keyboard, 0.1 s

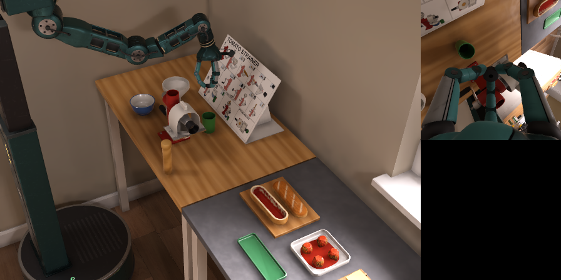R -2 1244 1878, 2 85 -53, -42 -48 -77, 21, tips 0 -18 151, 16 9 151, -18 10 151. Base. Camera 2335, 0 63 78, 100 0 0

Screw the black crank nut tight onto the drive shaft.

> x3 B -19 0 2.1
